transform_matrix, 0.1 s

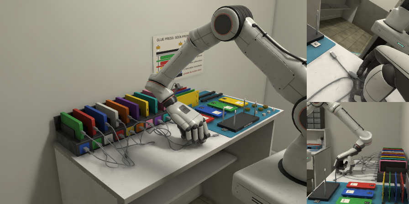R 532 18 0, -1 -18 -98, -96 -28 6, 2, tips 25 50 155, 25 84 157, 9 62 105, -14 57 93, -30 56 84. Base. Camera -287 748 572, 79 -51 -34, -55 -84 -2
matrix: 0.283 -0.959 -0.005 0.532 -0.944 -0.278 -0.180 0.018 0.171 0.056 -0.984 0.000; gripper: 0.002; thumb: 0.025 0.050 0.155; index: 0.025 0.084 0.157; middle: 0.009 0.062 0.105; ring: -0.014 0.057 0.093; little: -0.030 0.056 0.084
base: 0.000 0.000 0.000

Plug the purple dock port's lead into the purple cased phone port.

matrix: 0.278 -0.961 0.002 0.532 -0.945 -0.274 -0.176 0.017 0.170 0.047 -0.984 0.004; gripper: 0.009; thumb: 0.026 0.044 0.156; index: 0.025 0.087 0.157; ring: -0.015 0.057 0.093; little: -0.030 0.056 0.085
